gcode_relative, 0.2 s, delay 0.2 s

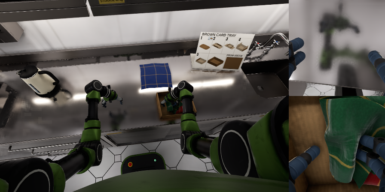R 490 -255 20, 0 -1 -100, -1 -100 1, 57, tips 0 -35 145, 12 43 145, -12 34 145. L 528 152 82, 0 4 -100, 0 -100 -4, 100, tips 0 59 146, 12 -58 147, -12 -58 147. Base. Camera 98 -9 927, 48 -7 -88, -15 -99 0

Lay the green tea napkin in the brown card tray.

T1 G91 G1 X0.2 Y-2.6 Z-0.7 A0.0 B0.0 C0.0 S56.0
T1 M100 (index) 0.0 -3.6 0.3
T2 G91 G1 X0.0 Y0.0 Z0.0 A0.0 B0.0 C0.0 S100.0
